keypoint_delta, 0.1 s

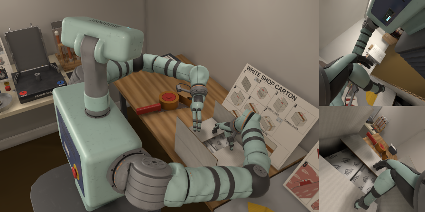R 261 879 842, 0 100 0, -49 0 87, 81, tips 13 -16 100, 18 95 101, 3 96 102. L 132 741 784, -1 89 -46, 4 46 89, 61, tips 13 -3 104, 17 -77 105, 4 -77 105. Base. Camera 997, 0 64 77, 100 0 0

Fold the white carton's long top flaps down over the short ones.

R500502500500501500500501500t499501500i500500500m500500500 L470499469499501502492496495t500501500i500500500 B500500500
